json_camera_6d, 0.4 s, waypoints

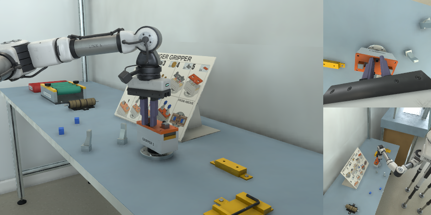R -35 38 849, 0 97 24, -87 -12 47, 17. Base. Camera 1141, 0 -97 -24
{"arm": {"position": [-0.035, 0.038, 0.849], "rotation": [-0.487, 0.208, -0.848, -0.873, -0.116, 0.473], "gripper": 0.017}, "base": [0.000, 0.000, 0.000]}

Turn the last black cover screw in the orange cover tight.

{"arm": {"position": [-0.035, 0.037, 0.849], "rotation": [0.410, 0.219, -0.886, -0.912, 0.097, -0.398], "gripper": 0.017}, "base": [0.000, 0.000, 0.000]}
